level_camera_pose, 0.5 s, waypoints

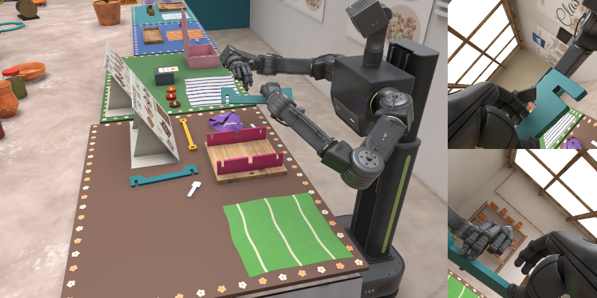R 73 522 1283, 19 69 -69, 14 -72 -68, 22, tips 13 24 104, 20 59 105, 5 57 105, -9 34 55, -18 33 49. L 151 558 1249, -16 71 69, -1 69 -72, 24, tips 13 -20 104, 19 -57 105, 5 -57 105, -8 -36 47, -18 -35 43. Base. Camera 851, -1 52 85, 100 2 0
R518631571519569431514428432022t500500500i500500500m500500500r500500500l500500500 L538639562484571569499569428024t500500500i500500500m500500500r500500500l500500500 B500500500

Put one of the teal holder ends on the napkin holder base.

R520638563520569431513428432026t500496500m500502500r500500501 L538639562484571569499569428009t500472490i499515495m500513494r499501502
